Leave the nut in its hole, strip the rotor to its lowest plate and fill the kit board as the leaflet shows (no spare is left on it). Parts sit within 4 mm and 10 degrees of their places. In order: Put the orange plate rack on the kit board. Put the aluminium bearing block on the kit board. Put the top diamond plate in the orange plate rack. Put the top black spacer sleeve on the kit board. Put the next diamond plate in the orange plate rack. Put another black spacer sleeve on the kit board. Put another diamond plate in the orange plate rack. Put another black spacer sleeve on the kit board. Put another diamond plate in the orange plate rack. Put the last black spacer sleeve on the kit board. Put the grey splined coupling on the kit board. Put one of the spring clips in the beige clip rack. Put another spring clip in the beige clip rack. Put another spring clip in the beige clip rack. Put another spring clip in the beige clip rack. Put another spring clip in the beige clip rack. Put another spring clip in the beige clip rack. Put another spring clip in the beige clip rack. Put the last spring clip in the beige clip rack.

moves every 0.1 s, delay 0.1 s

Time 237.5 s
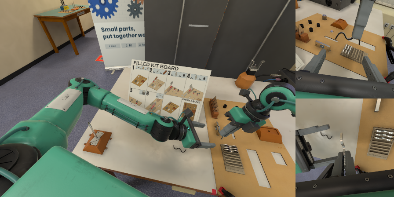C544 R574612311468595499595532495004e649543240 L561621314591540508511495401083e428584349

R514501496488541492500 L486504499482490520500
R516505496489546491500 L484505499480487524500e518457510
R517509495490549490500 L482506500480485525500e520459507
R517515495491550489500 L481508499481483526500e523465505
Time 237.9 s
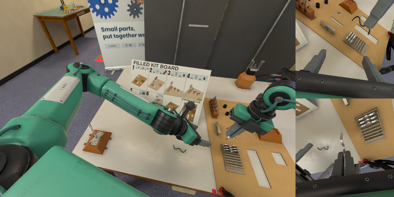C544 R581614310479598500577516438004e648538239 L554623314574567507531475408083e434567353

R517522496492551490500 L481512500482481527500
R516527496494549490500 L480516500484480527500
R515529496496546491500e496500509 L480519500487479527500
R512530496498538492500e497503509 L480522499489478526500
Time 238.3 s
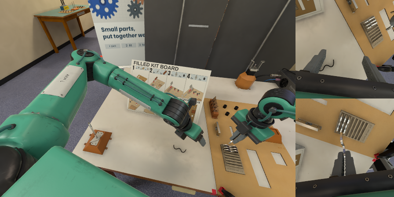C544 R588624308493600499517501402004e647537241 L546629315542591504565473429083e444559354

R509529497500528494500e497508510 L481522499492478525500
R505527498500518496500e499510508 L483522499494481522500
R502523499e498512509 L487521500497485517500
R500517499500502500500e499509506 L490519500498490512500
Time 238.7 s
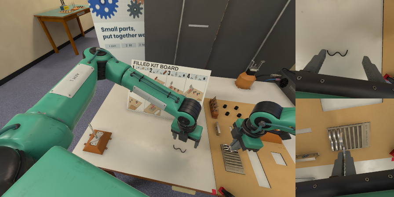C544 R591636308500600500481500402004e646540245 L539639315508600501588493454083e454560353

R499510499 L494515499499494507500
R499505499 L496511499
L499507499
L499503500
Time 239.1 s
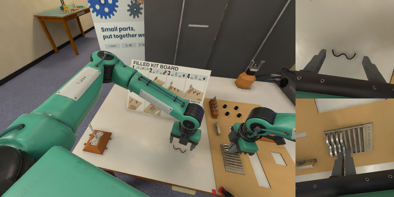C544 R592640308500600500480500402004e646542245 L537645315499600500592501461083e457563353

hold
R499499499
hold
hold
R499501500502501499500 L499503499
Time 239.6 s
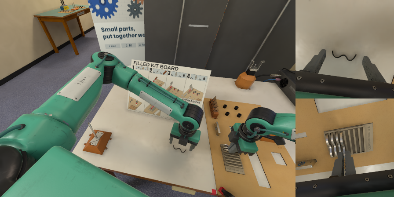C544 R592640307500600500481500402004e646542245 L537646315500600500592500460083e457563353

R498502500504501499500 L499507499
R498503499505500499500 L499510500
R499503499505500499500e503510496 L499511500
R499503499503500499500e503513497 L499509499
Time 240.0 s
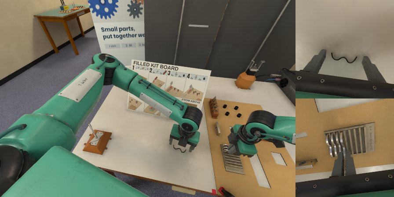C544 R591642308501600506480506402004e647544244 L537650315500600500592500460083e457565352

R499503499e504513496 L499506499
R499503500 L499502500
R499504499
R499503500
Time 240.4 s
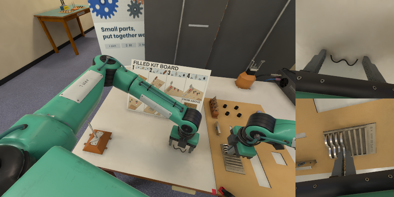C544 R591643307502600507480507402004e647547243 L537651315499600500592501460083e457566352

hold
R499500500
L499500500500500500476
hold
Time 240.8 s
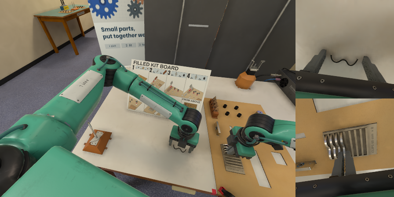C544 R591644308502600507480507402004e647547244 L537651315499600500592501461071e457566352

hold
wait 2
L499500499501500500496
hold
L499500499500500500500
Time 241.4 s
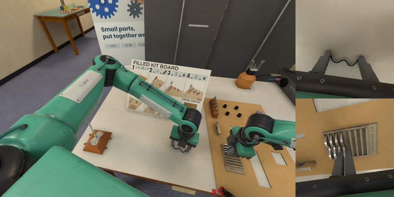C544 R591644308502600507480507402004e647547243 L537651315499600501592501461062e457566352

hold
R499499499501500500510 L499499499
R499499499501500500505 L499495499
L499489499
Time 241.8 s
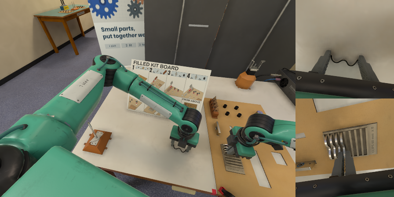C544 R591644307501600508480508402014e648547243 L537651315499600500592501461062e457566352

R499495500 L500479500500499499500
R499489500 L500470500499497499500e494483502
R499480499 L500460501497491496500e488479502
R499472499 L502454503496483493500
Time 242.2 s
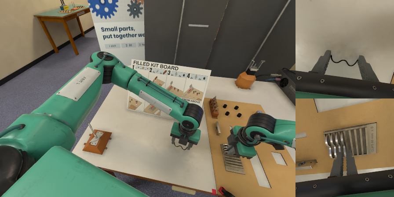C544 R591641307501600508480508402008e648545242 L537641315501600499593499464062e454559353

R499464499 L504451505492474489500
R498458500500499500500e500479492 L505450507488467486500
R495457500500496501500 L505451509484463485500
R490457502501491503500 L506451510481461486500
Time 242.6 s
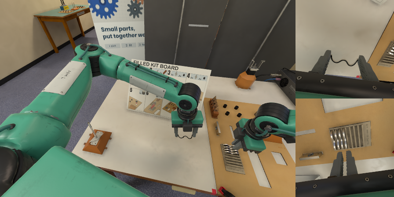C544 R591626308501600508481508402008e648538238 L539621318520598491598481505062e439555354

R481457504504483507500 L507451509477461487500
R473456506507476511516e500497495 L507449509475462488500e466499496
R465455509510468513500e502497493 L506450509473465489500e469499495
R459456510514463515500e501502496 L506452509473468491500e474500495
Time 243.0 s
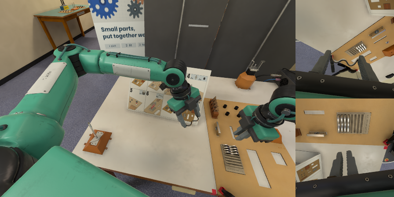C544 R582608310487598513508514401024e649535234 L542600322546586478574477563062e424555352

R456455511518461515500e502509498 L505460508475474493500e481504497
R456454511521462514500e502512502 L504468506479481494500e486503498
R458455510524464513500e501512504 L502483503486488496500
R459457510525467513500e501514506 L501495501493494498500
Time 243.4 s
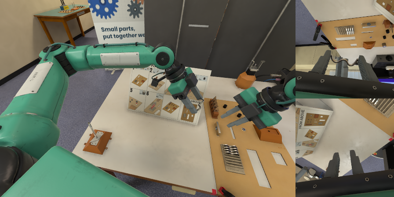C544 R564589315458588523552544427024e650538233 L545584325562572471545497589062e418555350

R465463508523473511500 L500502500
R473473506519480508500 L500504499499499500500
R483487504513488505500 L500503499
R491499502507494503500
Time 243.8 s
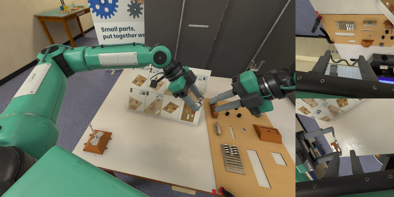C544 R551575318438573529564568466024e650543236 L545585325564571470542501591062e417557350

R496504500
R498505499
R499503499500500500500
hold
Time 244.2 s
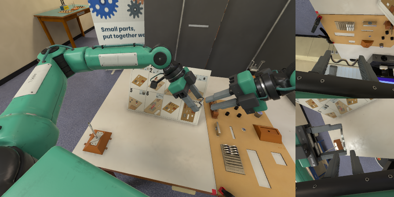C544 R550577318436571529564571470024e650544236 L545585325564571470542501591062e417557350

hold
L499499499 B500500499
B505503492
B513507480
B522511465
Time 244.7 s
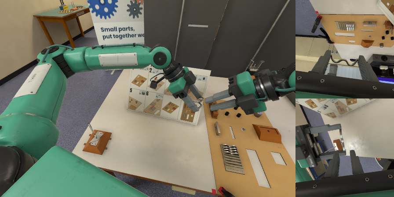C544 R550577319436571529564571471024e650545237 L545585326564571470542500591062e419557353

B531515452
B538518441
B544520432
B547521426
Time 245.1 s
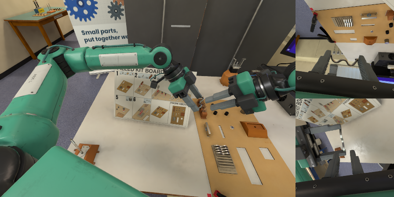C544 R550577319436571529564571470024e651545235 L545586326564571470542501591062e421557355

B548522424
B546521427
B543520432
B538518440
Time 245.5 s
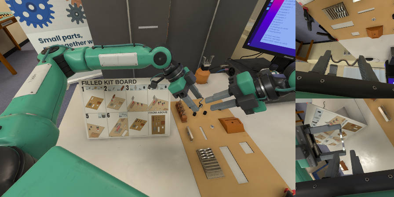C544 R550577318436571529564571471024e651544235 L545586325564571470542501591062e421556354

B531515450
B523511463
B514507478
hold
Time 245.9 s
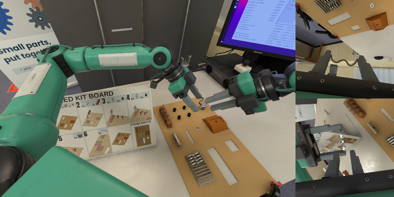C544 R550577318436571529564571471024e650544235 L545586325564571470542501591062e418556350

hold
hold
hold
hold
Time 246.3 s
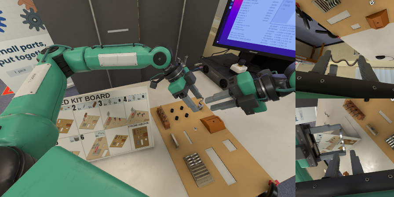C544 R550577318436571529564571471024e650544237 L545585325564571470542500591062e417556351

hold
hold
hold
R498500501
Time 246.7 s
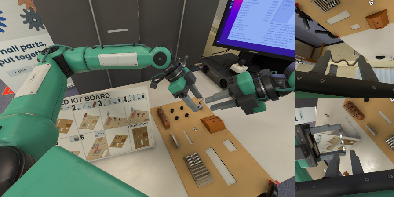C544 R550577318436571529564571471024e650544236 L545585325564571470542501591062e417556350

R497502503
R495505504500501499500
R494505504
R493506503501500499500
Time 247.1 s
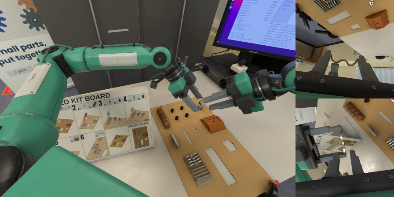C544 R548579320436571530565570470024e649544239 L545585325564571470542501591062e417556350

R493506503
R494505501
R496503501
hold
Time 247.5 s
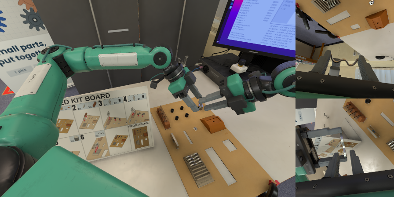C544 R546581321437571530565570471024e648545241 L545585325564571470542501591062e417556350

hold
R499499499500500500476
hold
hold
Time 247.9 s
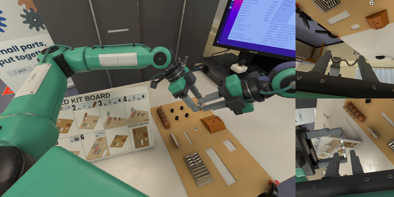C544 R546581322437571530565570471005e648545242 L545585325564571470542501591063e417557350

hold
hold
hold
L500499499500500500521
hold
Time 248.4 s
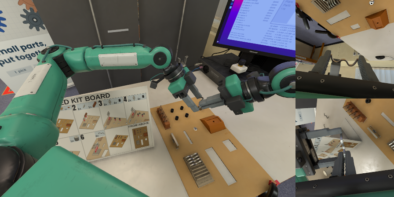C544 R546581322437571530565570471004e648545242 L545585325564571470542501591072e417557350

hold
hold
R502497498 L497497500
R505493496 L494494501
R508489493499501499500 L491490507
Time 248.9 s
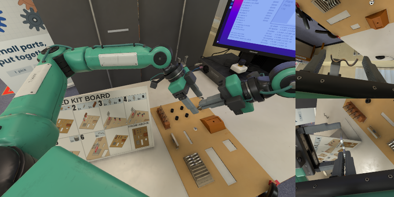C544 R546581321437571530565570471004e649545240 L544585326564571470542501591083e416556350

R510487489497503498500 L489489516500500501500
R509490485492506496500 L493495532500499503500
R504496482487510492500 L500506548500498505500
R499503477482515488500 L505516564501497508500
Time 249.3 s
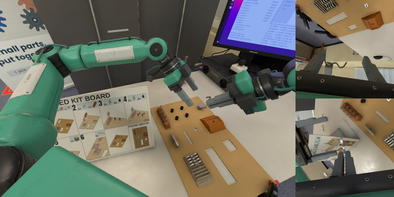C544 R550576317442576528565565461004e649539238 L541582336562572471541502591083e416557350

R496508471478521484500 L506522578501496509500
R496516467477525481500e479457518 L504524582501495510500e532497507
R497525465478527479500e473459524 L501526580502495511500e536495507
R498535466481526480500e471468528 L498525574503495511500e538497506
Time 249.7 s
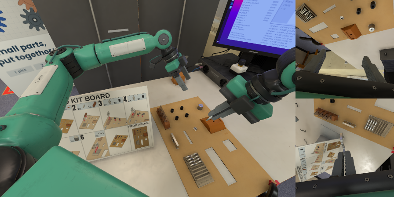C544 R549582305469594516559532426004e640522244 L543592368553580474536507593083e428557352

R499543470485524481500 L495527568503495511500e538501504
R499549476489519484500 L491526562503494511500e537501503
R499551482493514489500 L487526557503494511500e538501502
R499551489497508494500 L483525550503494511500
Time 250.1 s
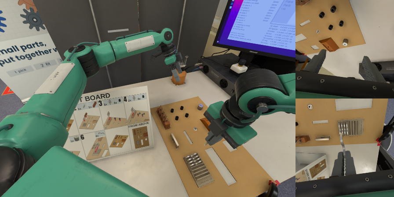C544 R549601293496600502536503407004e630517257 L541603396542588479528510596083e443557353

R500550495499503497500 L480525544504494511500
R499551498 L477525538504494511500
R499550499 L473525532504494511500
R499546499e497529517 L469525526504494511500
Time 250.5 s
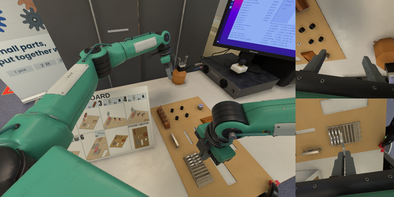C544 R548623292501600499531499405004e626528267 L532614414529594485519510598083e453559353

R499539499e496524514 L466525519504494510500
R500529499e496519510 L462524513504495510500
R500518499 L458525507504494510500
R500509499 L456523501504494510500e474503501
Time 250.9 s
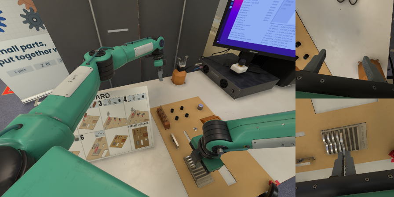C544 R548638292501600500532499405004e625536272 L517625422516598492510507599083e449562353

L453523496504495510500e468501500
L456521492504496508500e467502500
L464521490503496506500e473504499
L475520491502497505500
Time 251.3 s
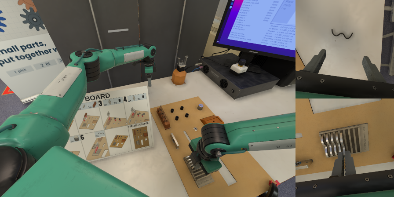C544 R549640292500600500532500405004e625537272 L498635421504600498502502600083e434562353

L486520495
L493518497500499501500
L498512498
L500505498
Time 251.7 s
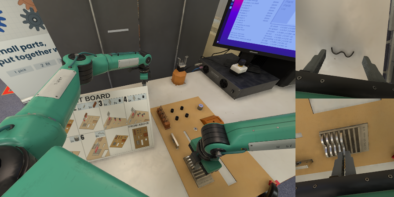C544 R548640292500600500532500405004e625537272 L492644419500600499499501600083e431565352

hold
hold
L500499499
hold
hold
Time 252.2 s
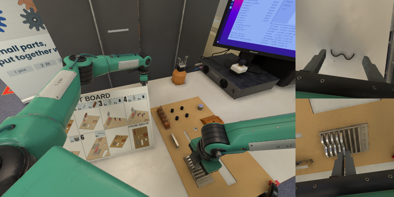C544 R548640292500600500532500405004e625537272 L493645419501600499499501600083e431566352

hold
L502498498
R501500498
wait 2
R500499499
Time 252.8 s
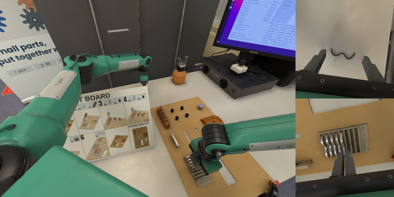C544 R549640292500600500532500405004e625537272 L493645419501600499499501600083e432566352

hold
R500501499502501501500 L499501498
R500504499503501501500 L499504497500501501500
R500505499503500501500 L499507496
R500504499 L499509496500502500500
R500504499501500500500 L499509496
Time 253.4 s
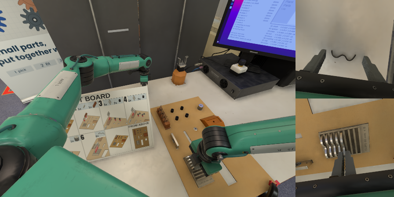C544 R549642292499600503531503405004e626539272 L493648418500600499500501600083e431567352

R500505499 L500508498
R500505499e502510500 L500506498
R500503499e503511499 L500504499
Re502507499
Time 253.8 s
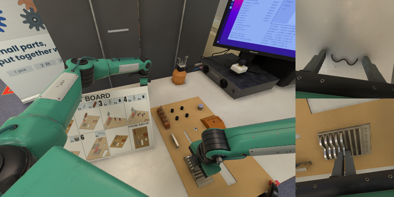C544 R549644292499600503531503405004e627542272 L492651417500600499501501600083e431569352

hold
hold
L500500498500500500476
hold
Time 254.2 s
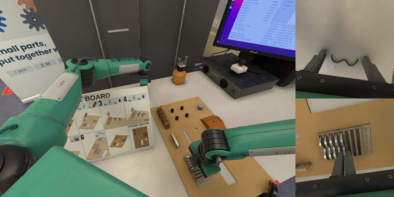C544 R549644292499600504531504405004e627542272 L492651418500600499501501600083e431569352

hold
L500499499
hold
L500499499500500500496
hold
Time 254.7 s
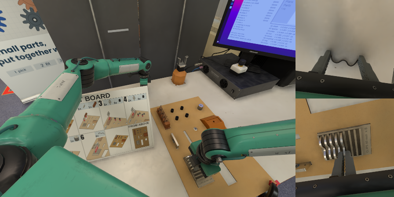C544 R549644292499600504531504405004e627542272 L492651418500600499501501600062e431569352

hold
L500495499
L500490499
L500481498
R501499499 L501473497e499485501
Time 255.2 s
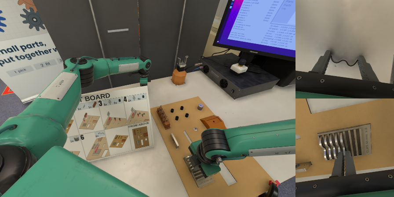C544 R549644292499600504531504405004e627542272 L492648417500600499501501600062e430567352

L502464494500501499500
R501500499500500500510 L505458490499502498500
R500500499500500500505 L511456479498505496500
R500499499 L518454469497508493500
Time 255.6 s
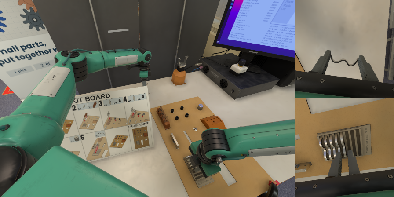C544 R549644292499600503531503405008e627542272 L495632413503600498505502600062e425559352

R500495499 L524454456496510490500e482484496
R500489498 L529453447495512486500e481486496
R500480498 L533453442494512483500e481492495
R500472499 L535453440494512481500e483496495
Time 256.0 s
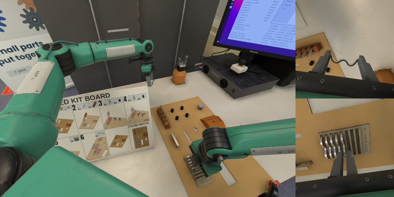C544 R549640292499600504531504405008e627539271 L506613393521597491521505598062e415553349

R500466499 L535454439494511479500e484500495
R501460499 L535453440494510478500
R500457499 L533454442493508477500
R500457501501499500500 L531458446493507477500
